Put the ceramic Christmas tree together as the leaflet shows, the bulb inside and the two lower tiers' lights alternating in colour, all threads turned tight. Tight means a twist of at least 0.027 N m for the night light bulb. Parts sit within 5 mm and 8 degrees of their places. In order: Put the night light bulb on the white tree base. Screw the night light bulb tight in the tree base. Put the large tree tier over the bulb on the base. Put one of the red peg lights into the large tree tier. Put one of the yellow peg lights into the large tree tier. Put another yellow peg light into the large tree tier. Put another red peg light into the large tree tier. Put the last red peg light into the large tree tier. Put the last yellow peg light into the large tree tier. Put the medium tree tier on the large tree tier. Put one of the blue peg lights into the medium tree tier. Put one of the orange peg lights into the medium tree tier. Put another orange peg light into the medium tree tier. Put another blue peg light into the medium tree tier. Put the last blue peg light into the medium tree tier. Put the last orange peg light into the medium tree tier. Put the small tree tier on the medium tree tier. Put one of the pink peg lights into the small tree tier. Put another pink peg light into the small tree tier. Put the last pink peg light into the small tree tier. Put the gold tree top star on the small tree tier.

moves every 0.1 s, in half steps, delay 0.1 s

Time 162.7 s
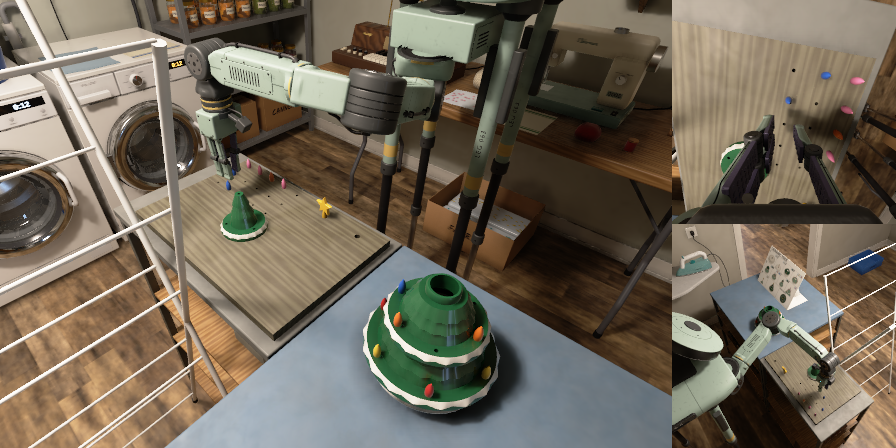C539 R440626457501600500557500583024e518566410

R489532514
R497514505
hold
hold
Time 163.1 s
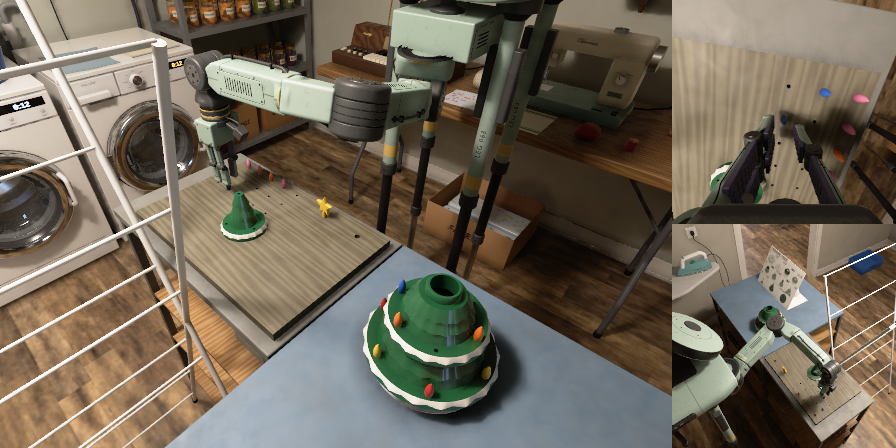C539 R438632461500600500557500582024e513569411

hold
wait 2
R500512500
R498526498
R500532498e498510498
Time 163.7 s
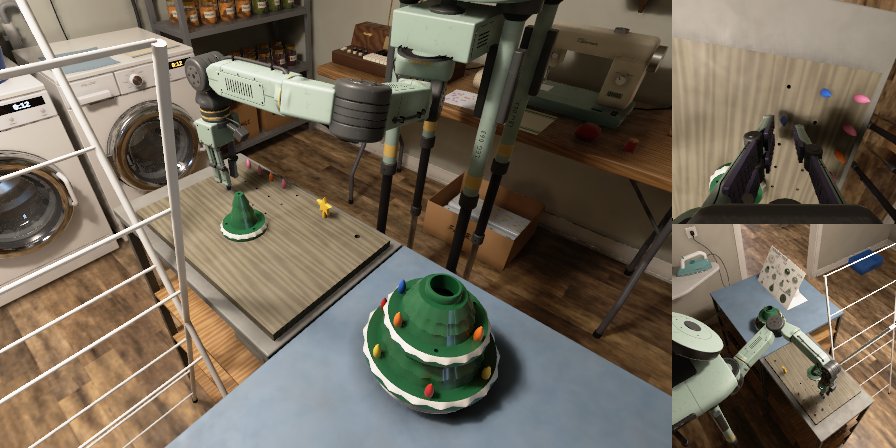C539 R438633461500600500557500582024e513570411

R500526500
R500516500
R500508500500500500482
R500504500
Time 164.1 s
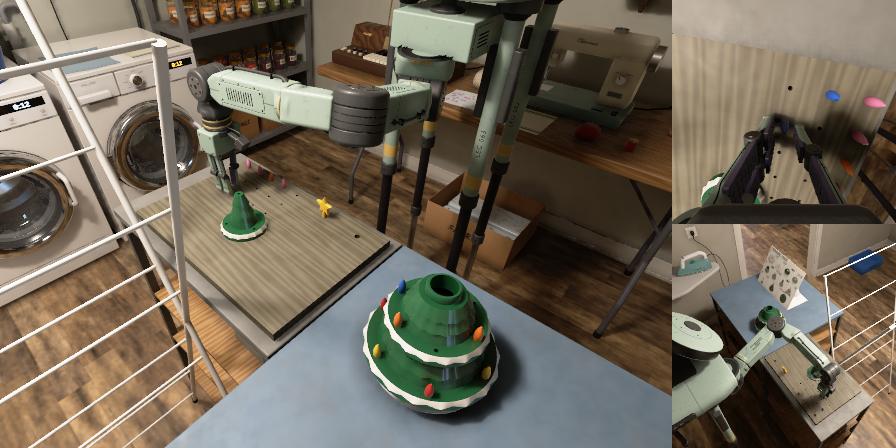C539 R438638460500600500557500582024e513572410

hold
hold
hold
hold
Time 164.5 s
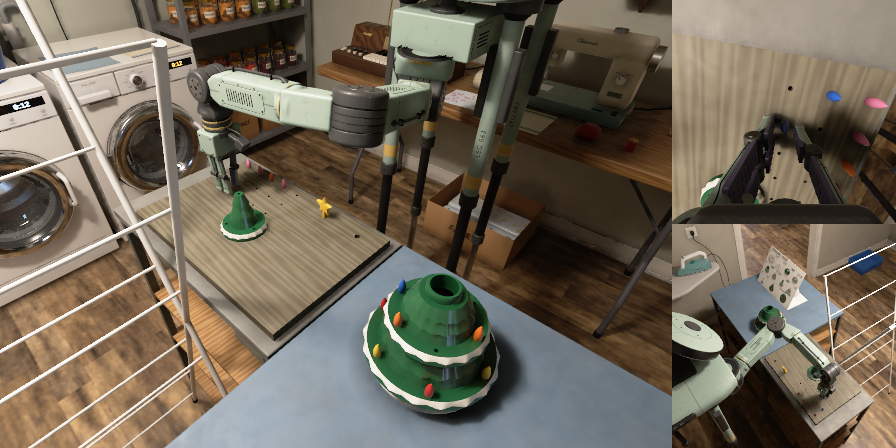C539 R438638460500600500557500582024e513572410

hold
hold
hold
R502478500
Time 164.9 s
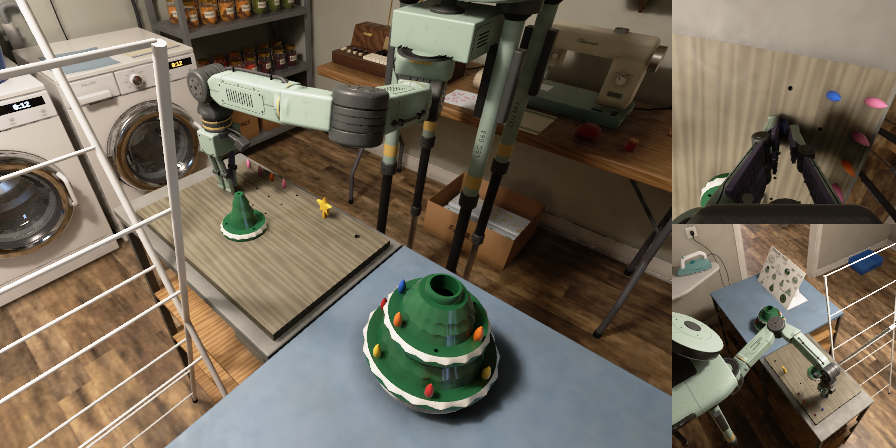C539 R438638460500600500557500582011e513572410

R505454495
R523436480500496500500e532466495
R543432462500490500500e558462486
R561434446500484500500e580464478
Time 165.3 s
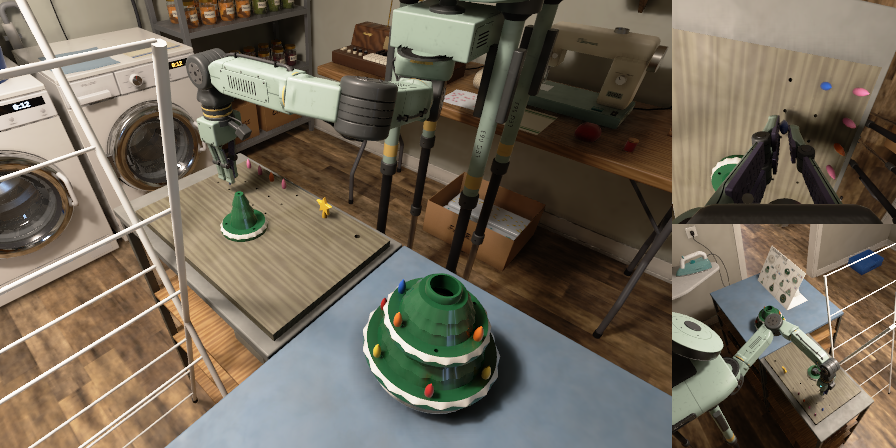C539 R441628458500600500555500583010e515569410

R571444435500480500500e591474477
R579452429500478498500e601478479
R581460429500476498500e602484483
R583464426500472498500e604486490
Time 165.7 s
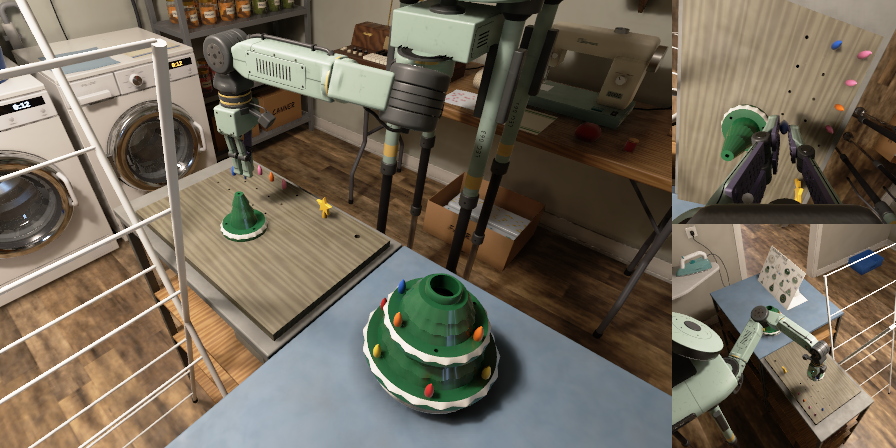C539 R455617445499600500543500590010e534562405

R583466426500470498500e606488494
R581468425500470498500e600490501
R581470425500468498500e599492507
R583474426500468498500e598496511
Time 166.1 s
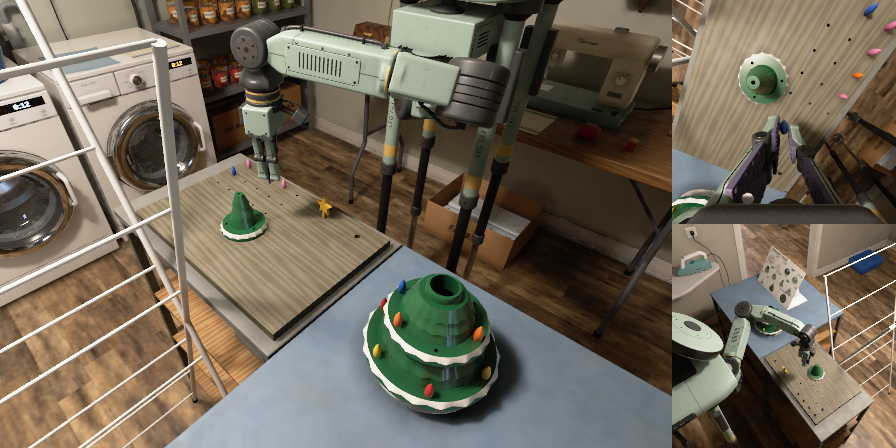C539 R472610429499600500523500597010e556560404

R583476426500468498500e593498516
R583476426500466498500e590498521
R584478424500464500500e587500525
R586480424498464500500e580500527
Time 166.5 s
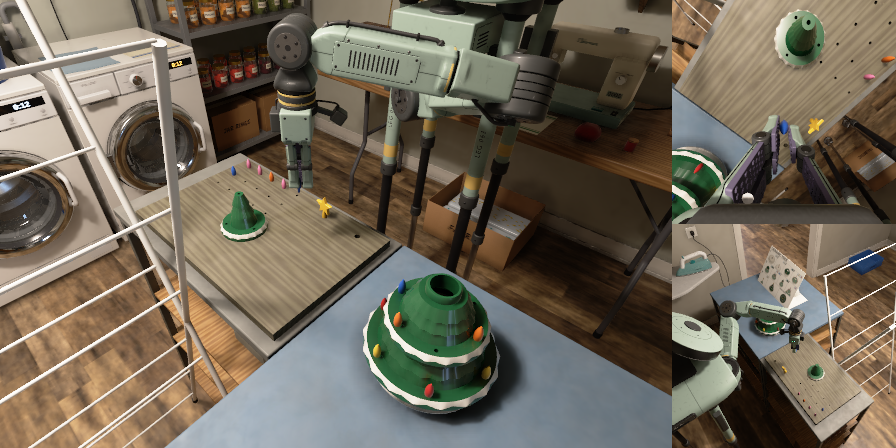C539 R489605413499600501499499600010e576560406

R584480424498464498500e574500528
R586482424500466498500e565500530
R586484422500466498500e561504529
R584486424498466500500e553506528
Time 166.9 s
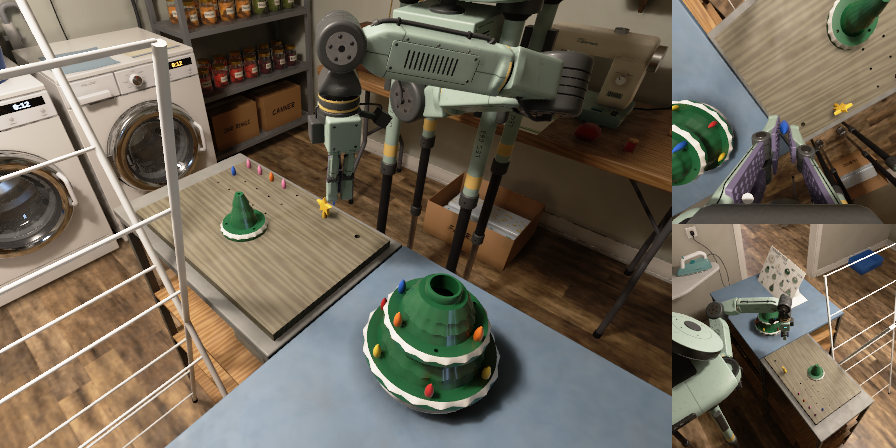C539 R506601398499600501475499597010e592560412

R584488424498468500500e547502528
R586490424500468498500e541500527
R586492424500470498500e536502524
R584492424498472500500e529504518
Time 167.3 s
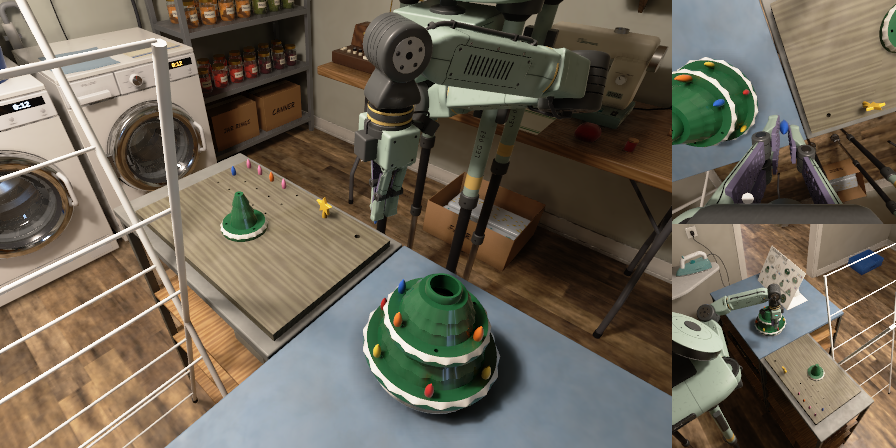C539 R524598382500600501453499588010e602561418

R586496424498474500500e525506516
R583500426498476498500e518506512
R584506424498476498500e513508507
R584514424498480500500e511512504
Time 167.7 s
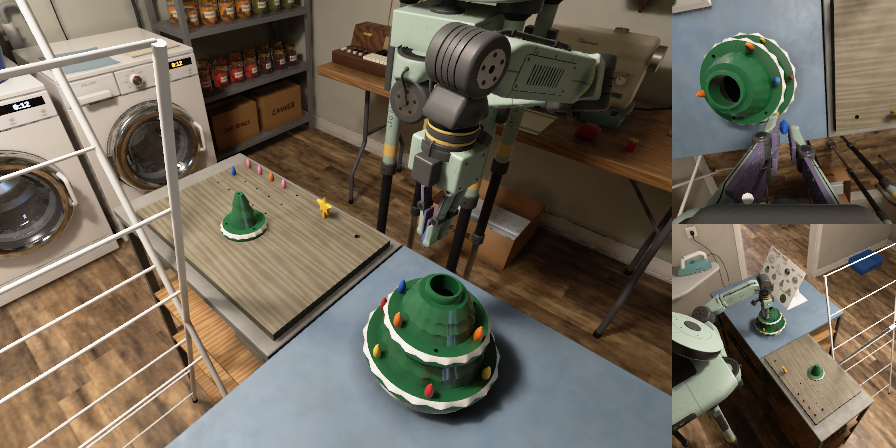C539 R541598366500600501437499578010e608562421

R581524427498484500500e510516500
R561536444498490500500e509520498
R539542463
R518532483
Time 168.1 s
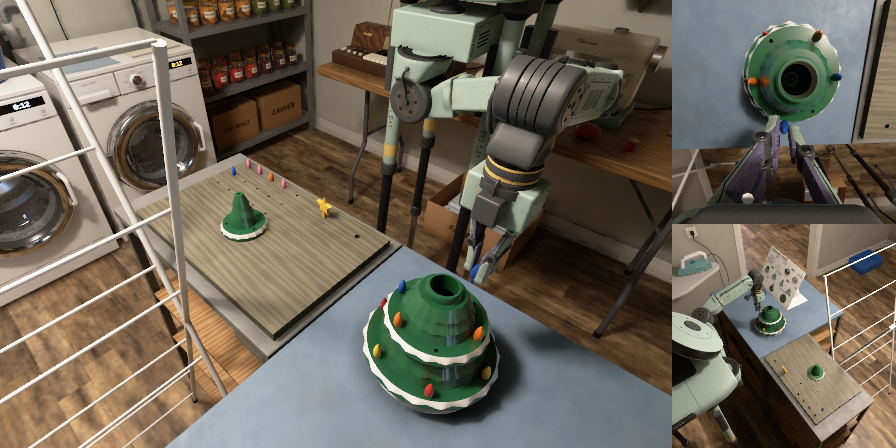C539 R556603353499600500430499571010e610566421

R505512495
R498500500
hold
hold
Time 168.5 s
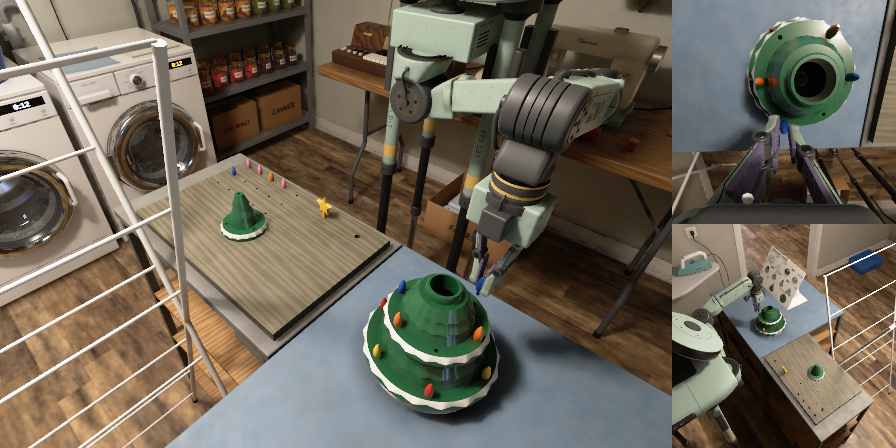C539 R557606351500600500430500571010e610568421

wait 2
R500518500
R500536500
R500544500
R500534500
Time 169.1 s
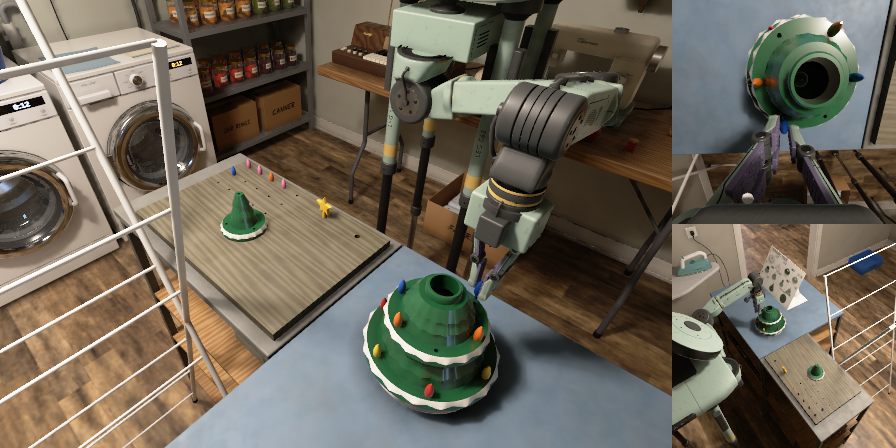C539 R557610351500600500430500571010e611570421

R500518500
hold
R500502500
hold
R500502500500500500510
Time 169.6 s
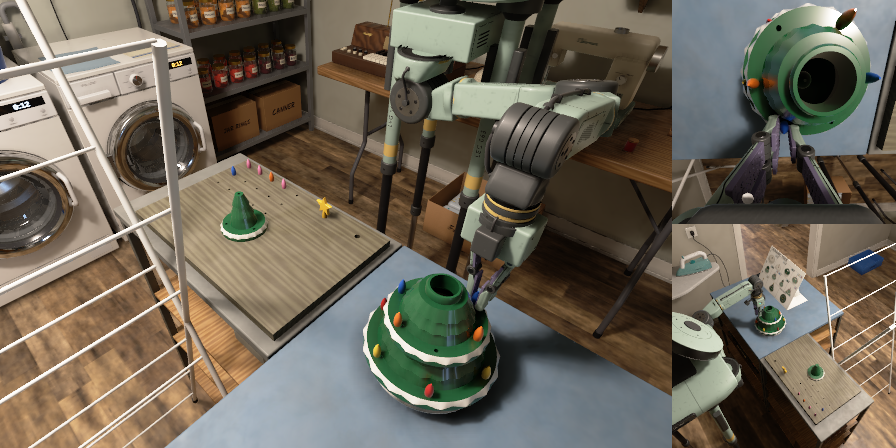C539 R557614351500600500430500571010e612572421

R500502500502500500506
hold
hold
hold
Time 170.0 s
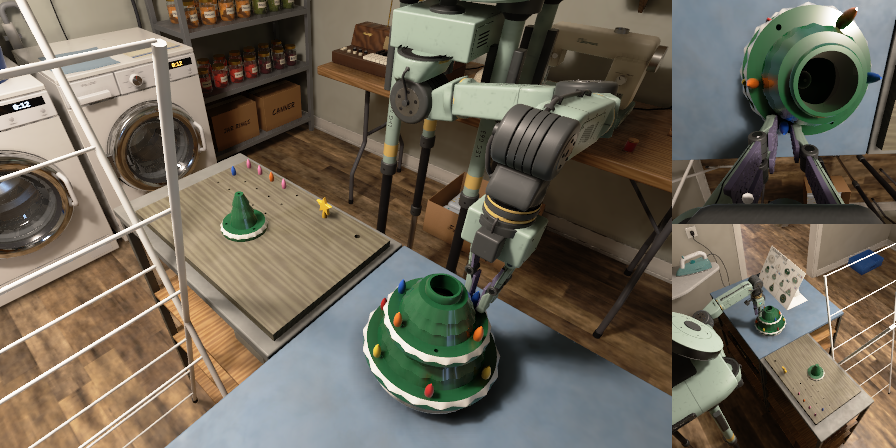C539 R557614351500600500430499571017e612573420

hold
R500476500e495480503
R495452505
R476438526498502500500
R453444547500506500507
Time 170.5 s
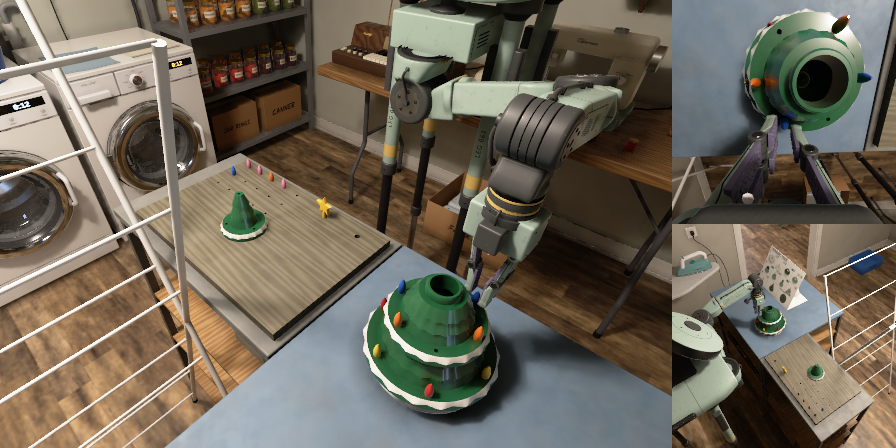C539 R557610351500600500430499571017e611569421

R434456568500510498500e492470507
R424470578500514498500e491474504
R419482583500516500500e491480502
R417490582502516502500e487486495
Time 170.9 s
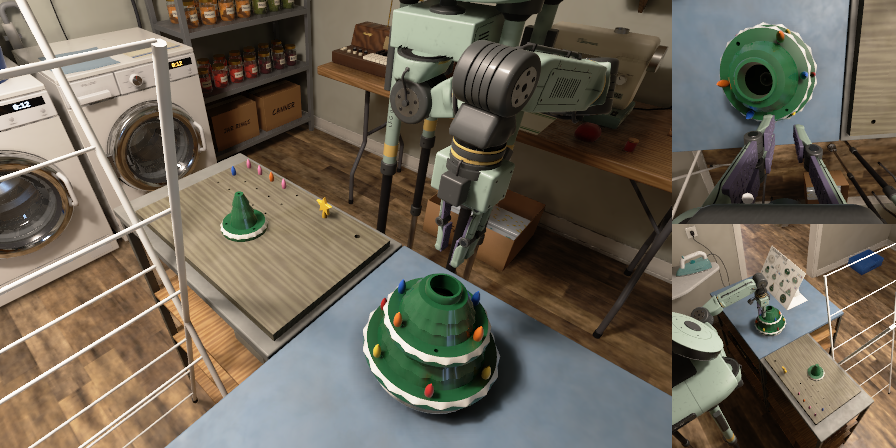C539 R545600364501600499434501576024e610564422

R416496584502518500500e482488490
R416498584502520500500e476488487
R416500584502522500500e471488484
R416502584502522500500e465488480
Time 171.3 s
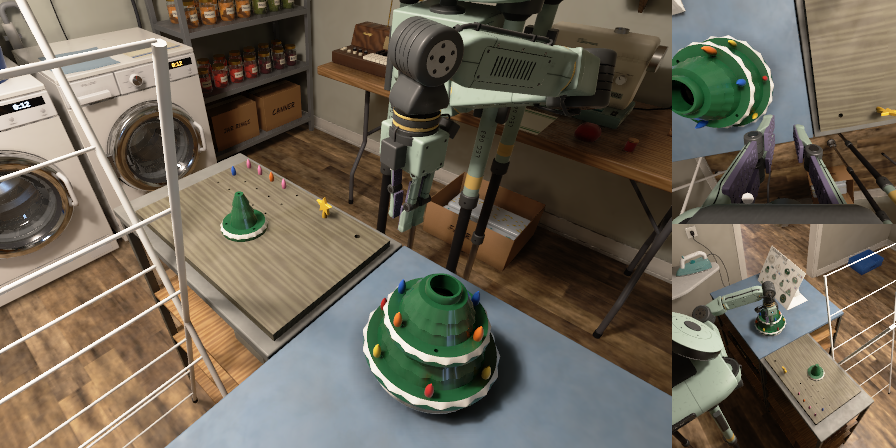C539 R528599381501600499444501583024e606561421

R416506584502522500500e458490475
R416508584502522502500e453490473
R415510584502524502500e447490472
R419510583502524500500e438488472
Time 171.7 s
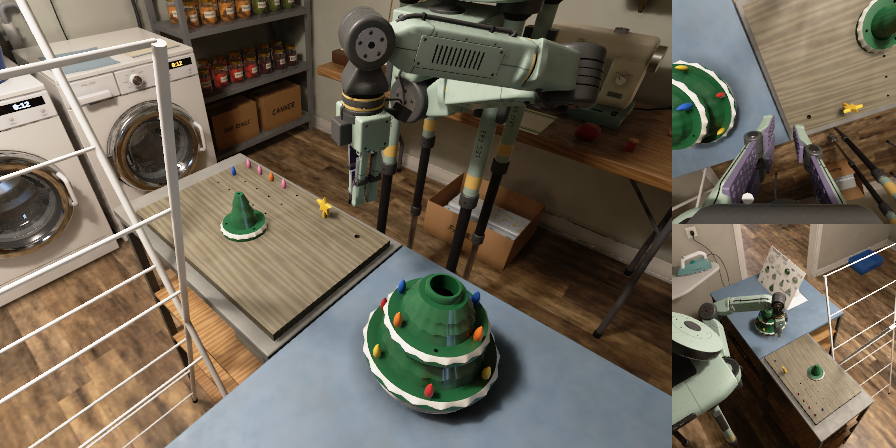C539 R511600399500600499458501591024e598558416

R417512582502524500500e432486473
R416514584502524500500e425494470
R419516583502524502500e413520459
R416516584502524502500e404522461
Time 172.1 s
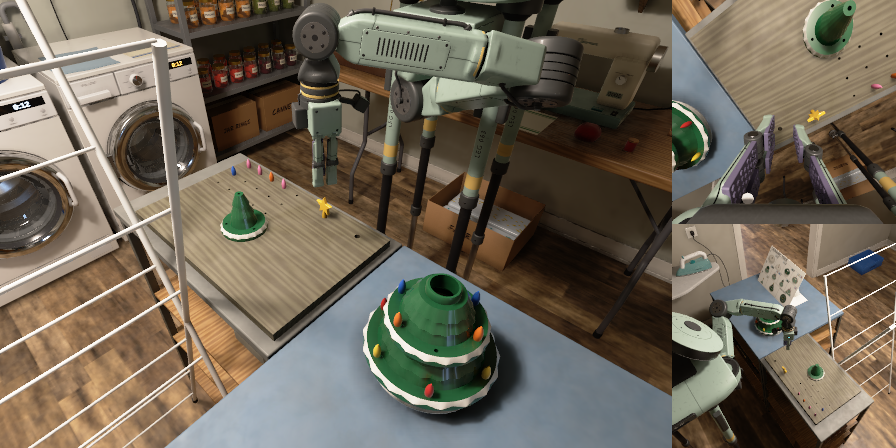C539 R495602416501600500474501597024e584555411

R419518581502524502500e403506475
R419518583500524500500
R419520583500524500500e389510484
R419524583500522502500e383528485
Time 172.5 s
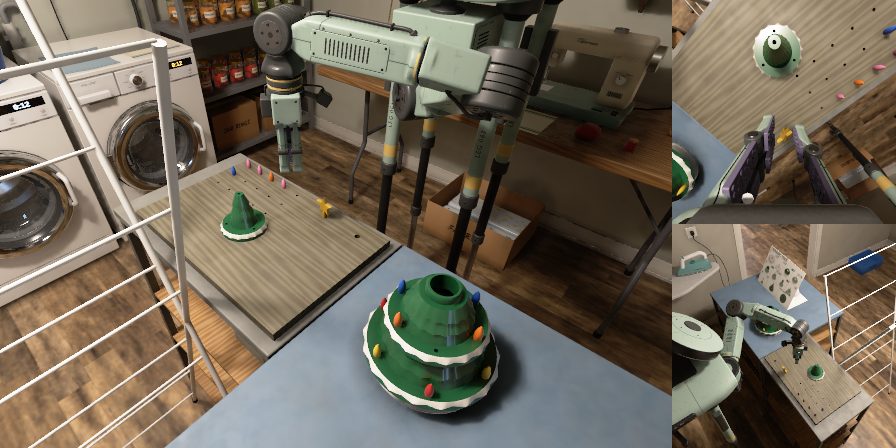C539 R478606433501600500491500600024e563557405

R419526581502522502500e384526496
R422526579502520502500e392510509
R419528581502518500500e391504520
R419532581500518502500e392506526
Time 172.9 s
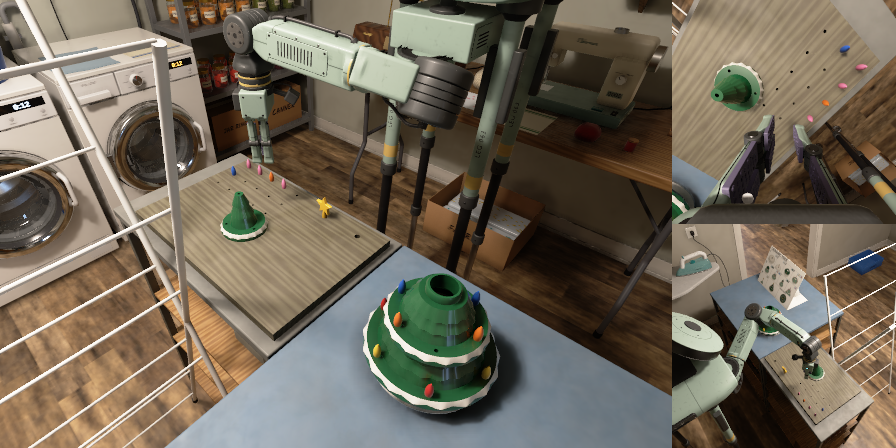C539 R462611450500600500507500600024e539560405

R422536577500516502500e395512531
R424540576500514502500e403514534
R425550574502514502500e404522539
R430556567502512502500e416524539
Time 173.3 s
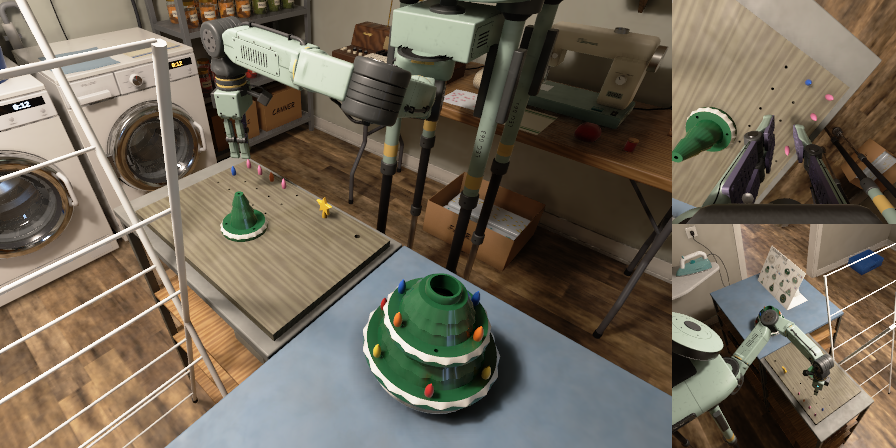C539 R446618467501600500519500598024e517562412

R448558550
R467554532
R485534513
R495514503
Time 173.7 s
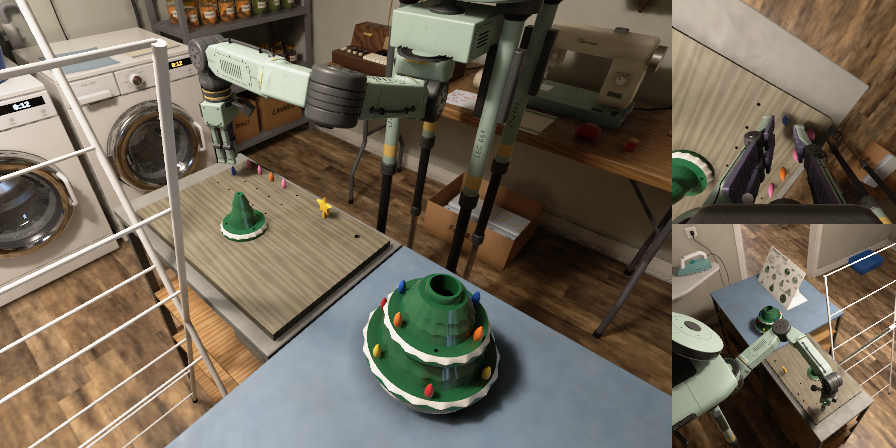C539 R435630479501600500524500597024e502568419

hold
hold
hold
hold
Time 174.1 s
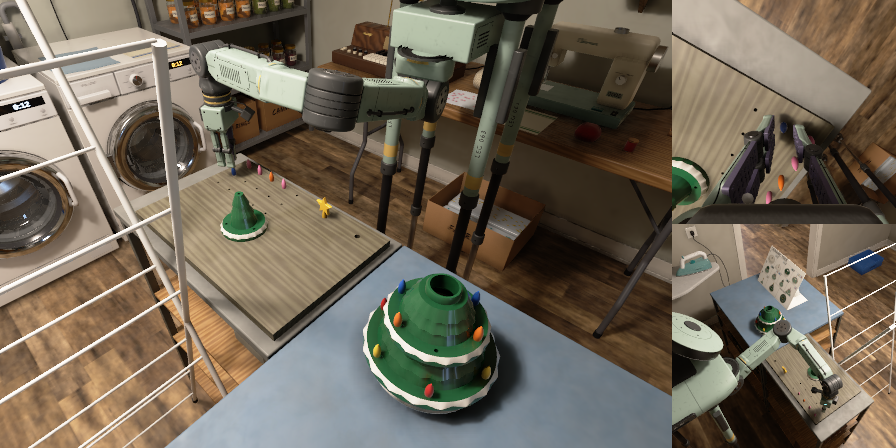C539 R435631479500600500524500597024e502569419

hold
R500514500
R500528500
R500532500
R500526500
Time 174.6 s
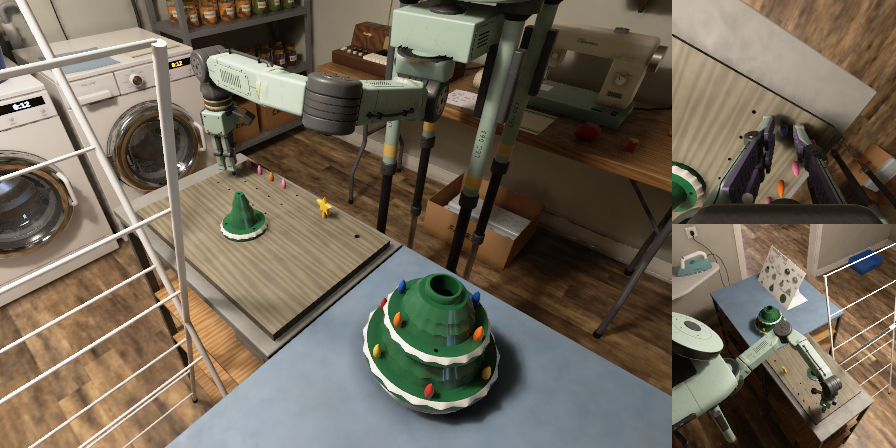C539 R435635479500600500524500597024e502570418

R500516500
R500508500500500500483
hold
R502502500
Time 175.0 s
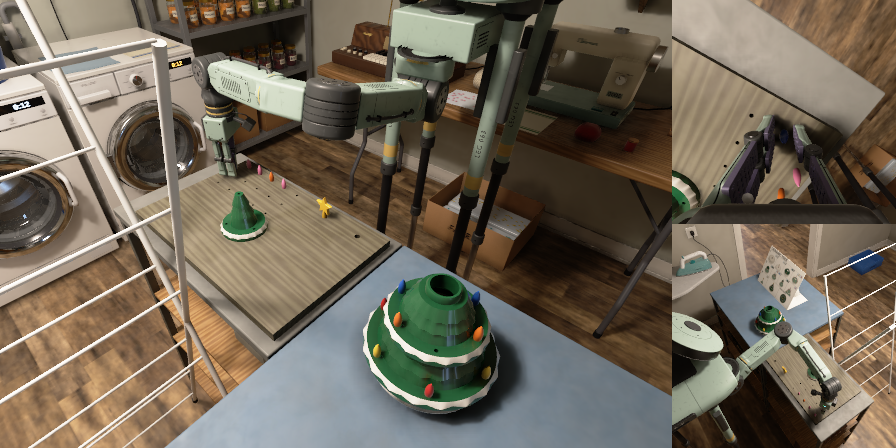C539 R435638479500600500524500597022e501572418

hold
hold
hold
hold
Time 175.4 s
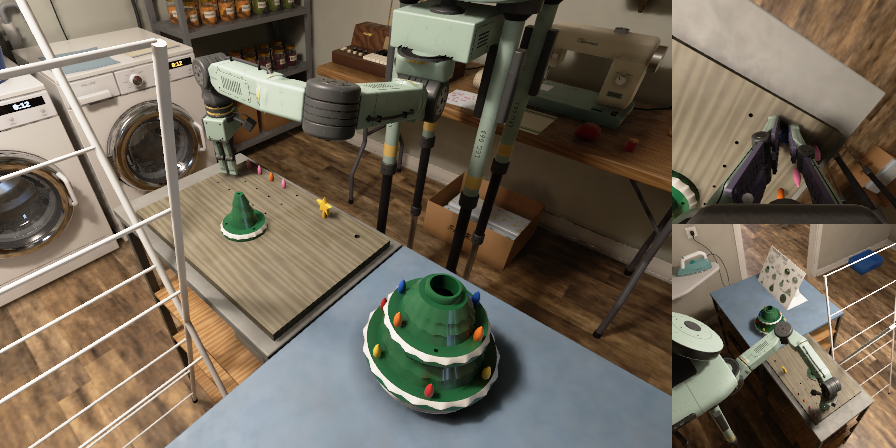C539 R435638479500600500524500597011e501572418

hold
R500478498e503482503
R501454494e510472502
R510434473500498500500e526466493
R521432449500494500500
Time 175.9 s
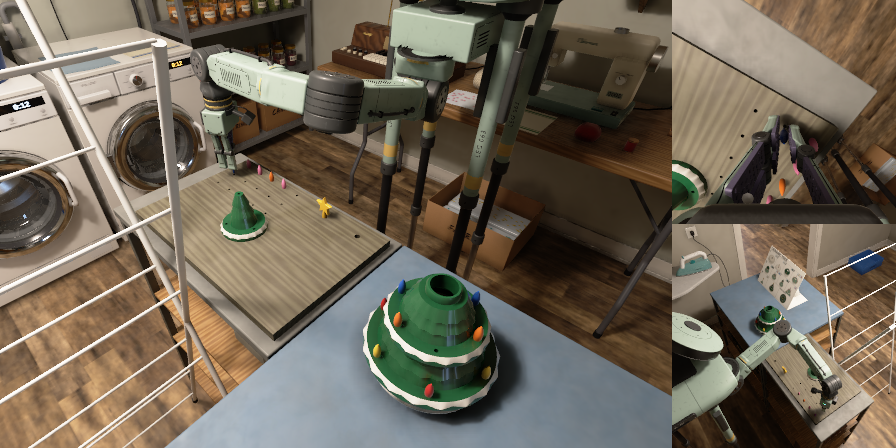C539 R435632478500600500524500597011e502569418

R532436427500490500500
R541444415500486498500
R546454410500484498500e579480468
R547458406498484498500e582480472
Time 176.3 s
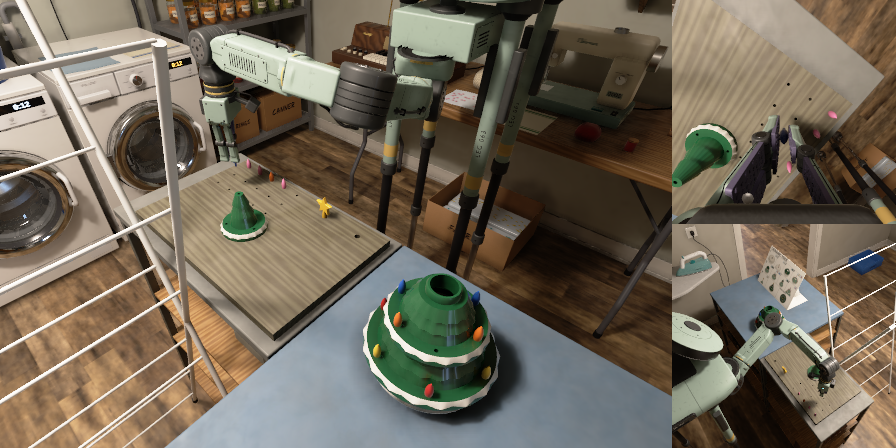C539 R442619463500600501516499599011e514564412

R550462402498482500500e583484475
R549466404500482500500e582490479
R553470405500480498500e582492481
R555472407500478498500e579494486
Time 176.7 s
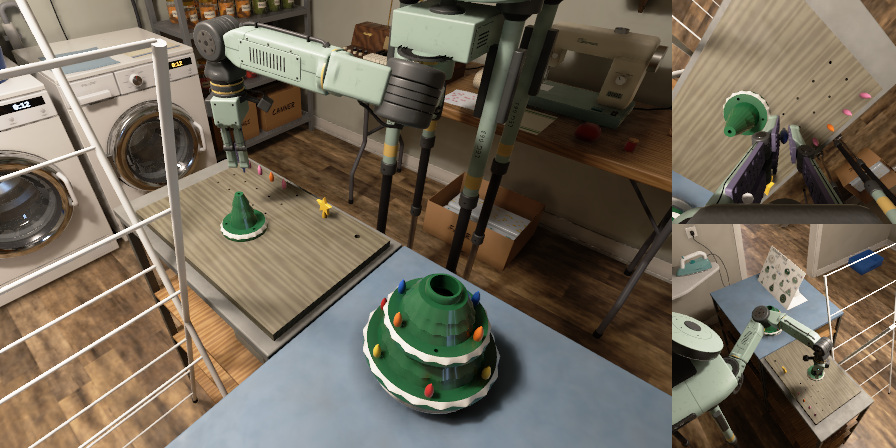C539 R452611443499600501503499600011e532561406

R555472403498476498500e578494490
R555474403498476500500e575496494
R557476404498476500500e572498497
R559478408500476500500e567498500
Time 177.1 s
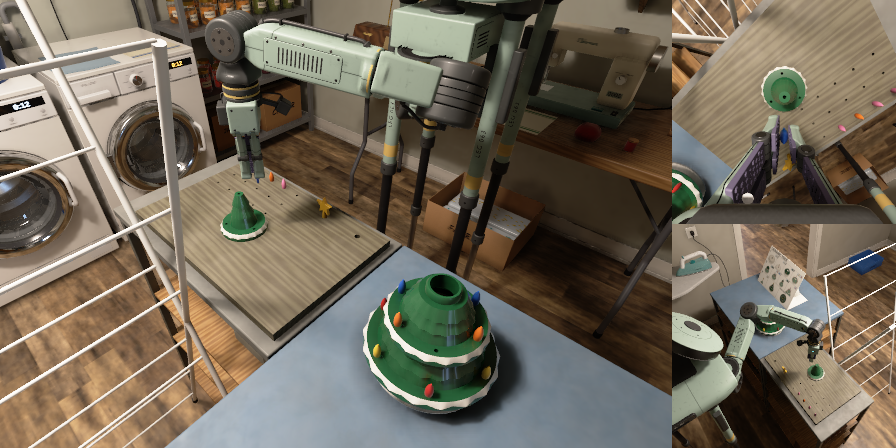C539 R463606423500600500486500599011e548560404

R559480406500476498500e565498504
R561480407500476498500e560498505
R563482407498476500500e556500506
R564482409498474500500e552500507
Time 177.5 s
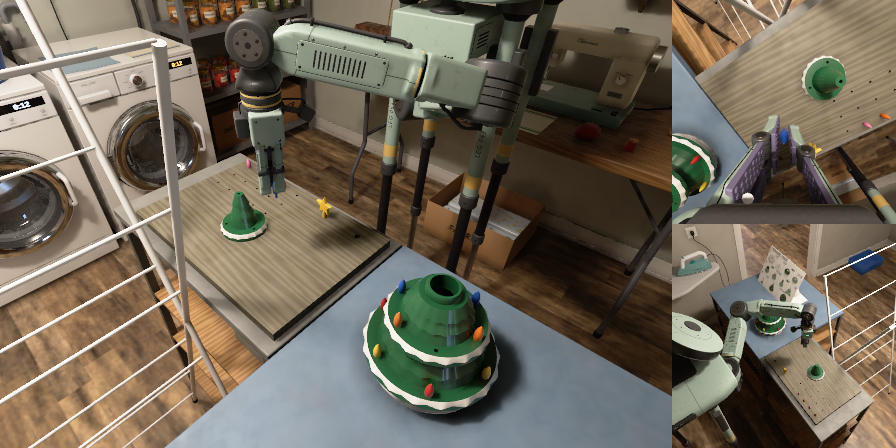C539 R475602404500600501469499595011e562560404

R565484408498474500500e547500508
R565486408500476500500e541498509
R566488410500476498500e537500508
R568488410498476498500e531500509
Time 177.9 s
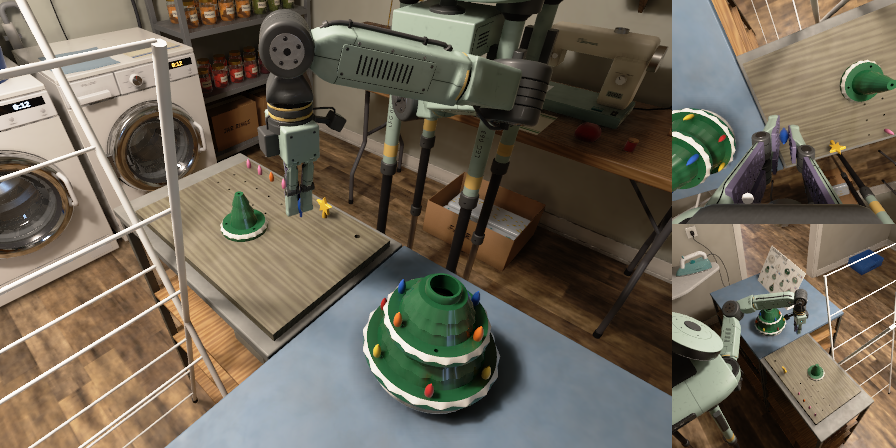C539 R489598384499600501453499588011e573561405

R568490410498476500500e529502508
R570492411498478500500e525502507
R570494413498480500500e520502504
R572496413498480500500e514502503
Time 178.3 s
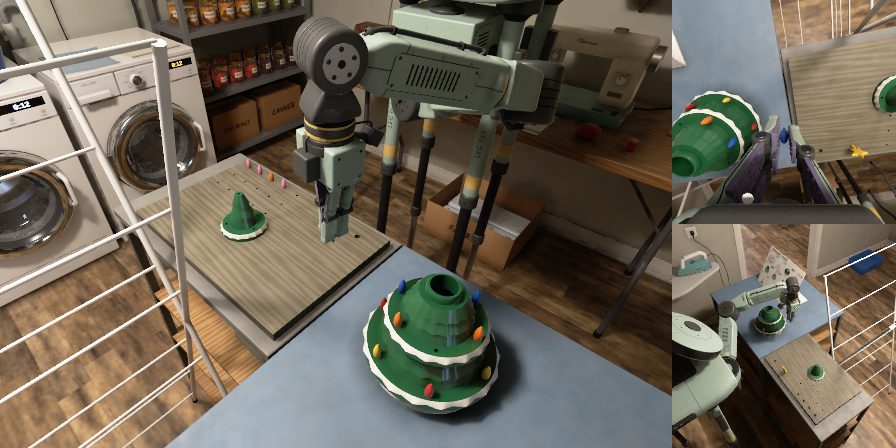C539 R503596366500600501439499579011e578561407

R574500414498480500500e510506500
R573502415498482500500e504506499
R575506416498484500500e499504496
R575510416498484498500e493508494
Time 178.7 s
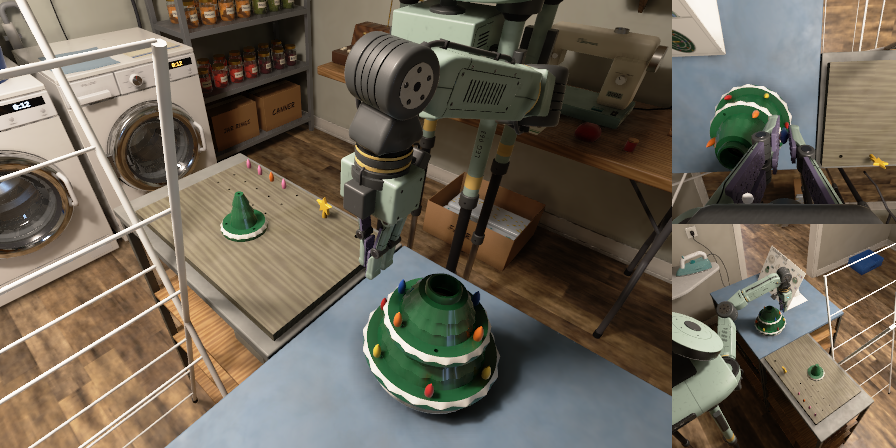C539 R518596348499600501429499570011e581562407

R574520420498486500500e490512490
R571530425498490500500e490518490
R557540443498494500500e496522491
R537544463e502522492
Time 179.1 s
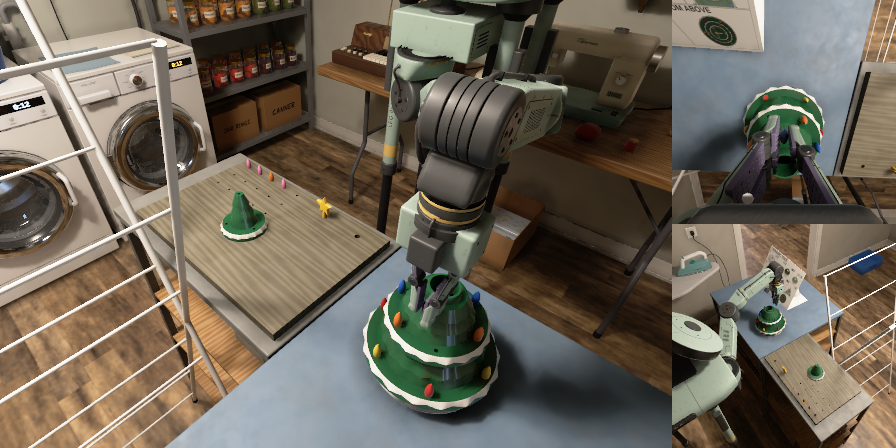C539 R533601332499600501423499564011e579565405

R516534483
hold
hold
hold
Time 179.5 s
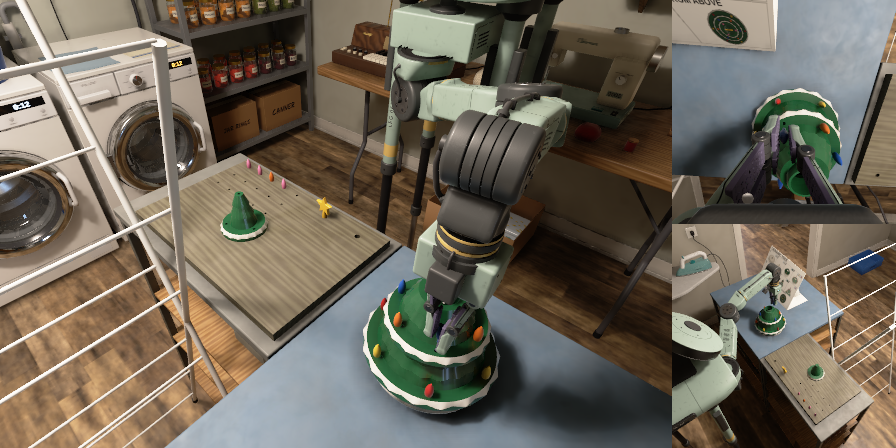C539 R536606328500600500423500563011e579568404

hold
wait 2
R500518500
R500536500
R500542500
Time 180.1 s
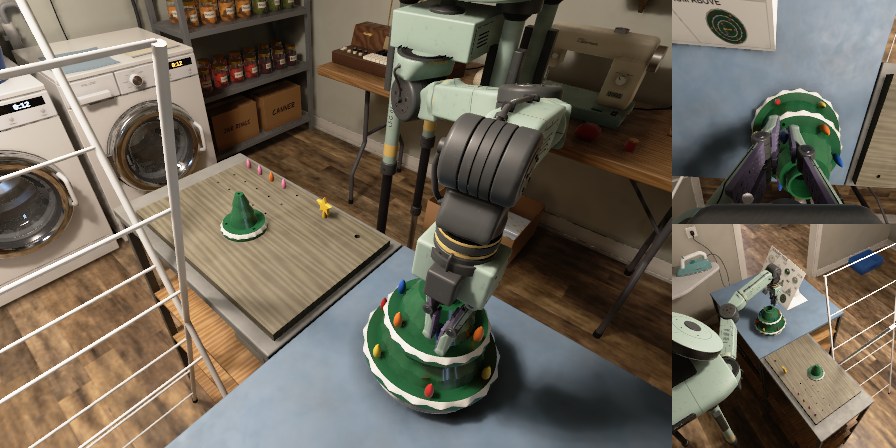C539 R536608328500600500423500563011e580569404

R500534498
R500520500
hold
hold
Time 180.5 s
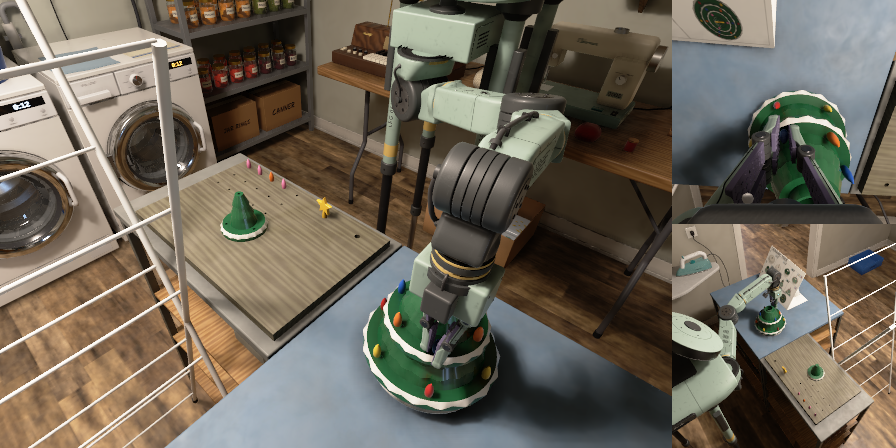C539 R536614328500600500423500563011e582572404

R500502500500500500510
R500502500500500500506
R500500500
hold
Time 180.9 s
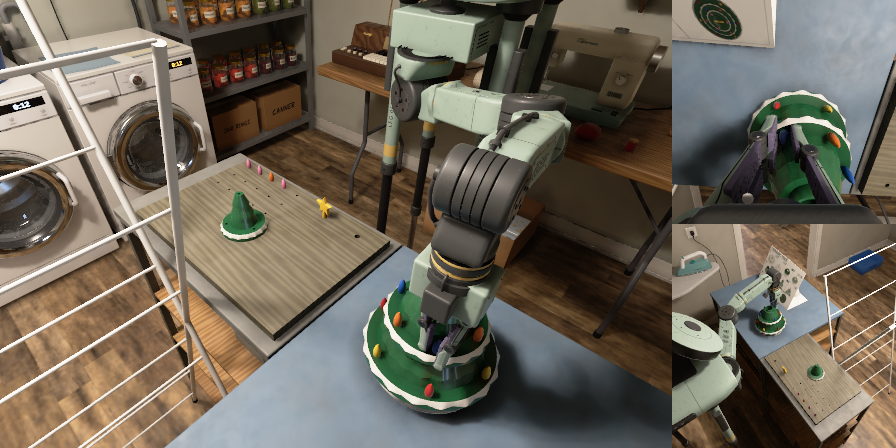C539 R536614328500600500423500563017e582573404

hold
hold
R500476500
R497452503
R481432521500502500500e488460508
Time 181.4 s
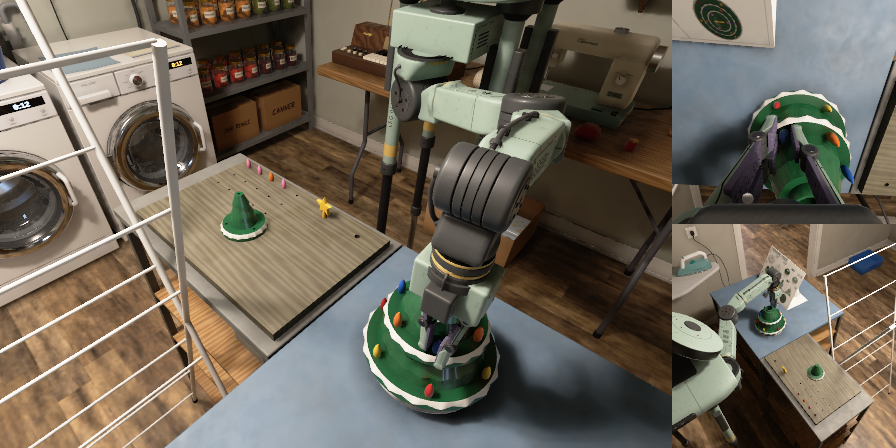C539 R536613328500600500423500563017e582572404

R465430541500504500507e496458511
R447438566500506500500e507462514
R438458581500506500500e514474513
R432476590502506500500e516482512
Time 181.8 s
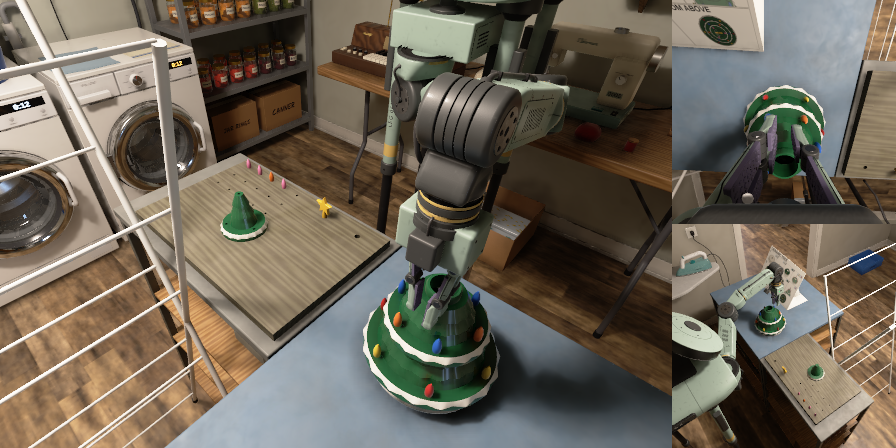C539 R530599336500600499424500565020e581564406

R431484594502508500500e514486511
R432492596502510500500e510490508
R434498600502510500500e505492505
R436504599502510500500e502494502
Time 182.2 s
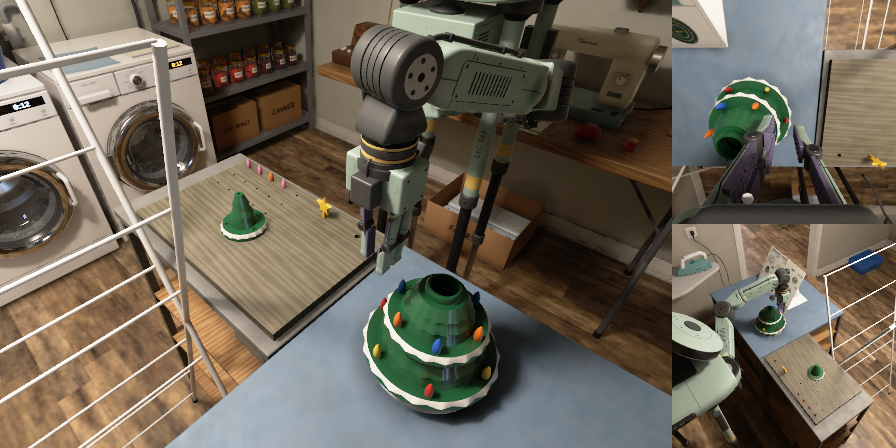C539 R516595355500600499428501569024e584561409

R438506599502510500500e496498499
R438510599502510500500e492496498
R439512602502512500500e486494497
R441514602502512500500e482494496
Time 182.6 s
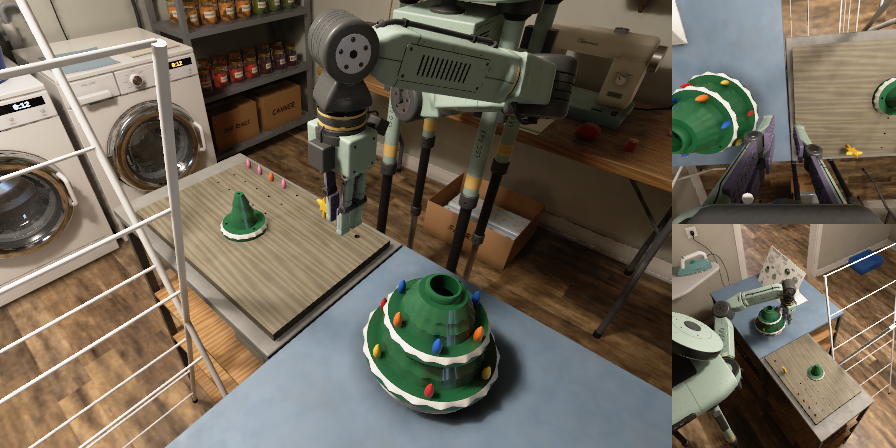C539 R504596376500600499433501574024e584559409

R443516602502512502500e478496495
R445520603502512500500e473498492
R445522603502512500500e467496491
R445522605502512500500e459492491
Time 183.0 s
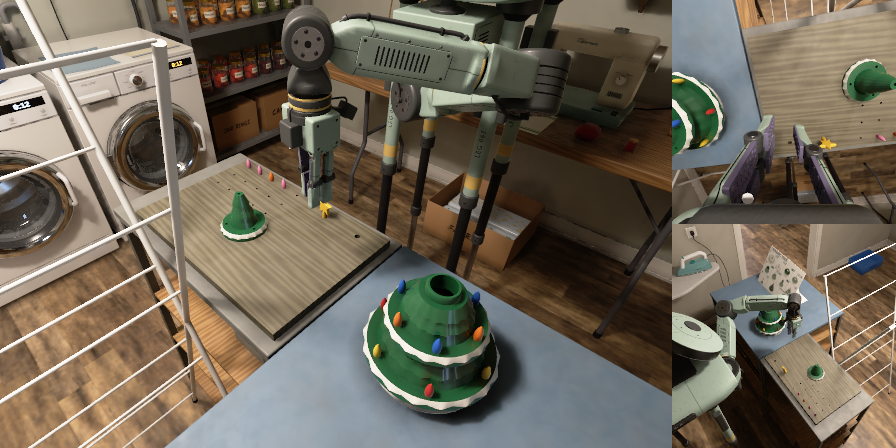C539 R492599397500600499439501580024e580558408

R449524606502512502500e457492493
R451526604502512500500e449498489
R453528606502512500500e440524477
R455530605502510500500e431528477
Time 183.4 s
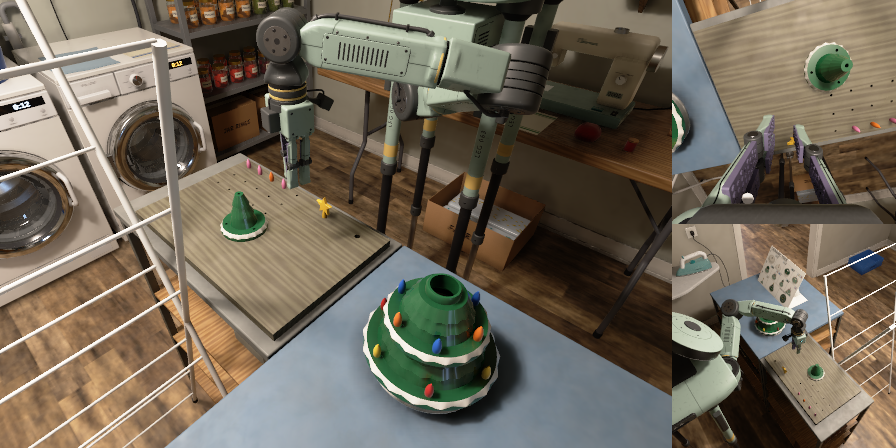C539 R482604419500600499447501585024e570556407

R455534605502510502500e429514487
R460536602502510500500e428502495
R461538604502510500500e414524490
R462540602502508500500e409528493
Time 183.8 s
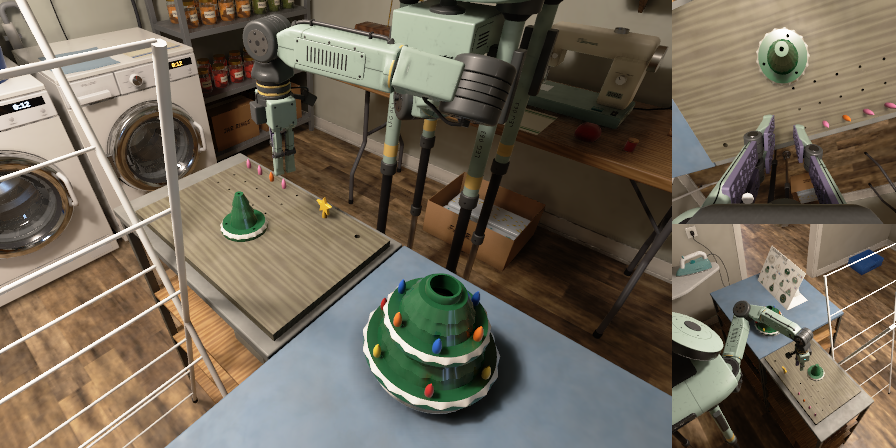C539 R474611440500600499453501588024e555559404

R464546603502508500500
R468552600
R472558594502506502500
R481560568
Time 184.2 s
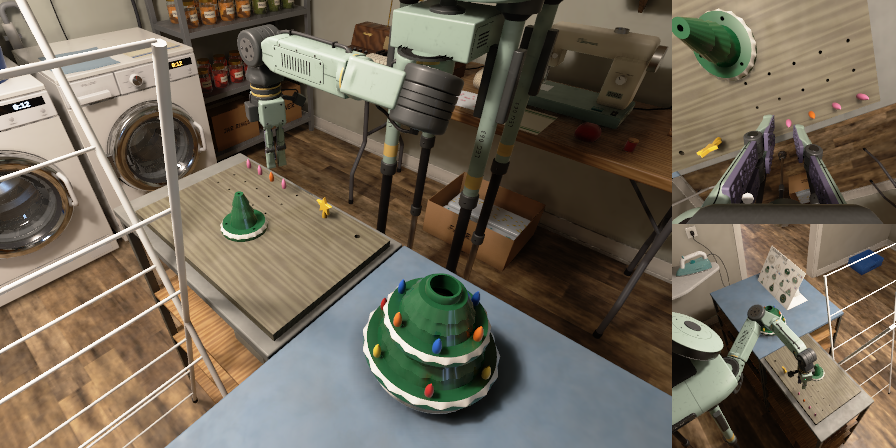C539 R466621462501600500458501591024e536563405

R489554543
R495536522
hold
R500502500500500500500
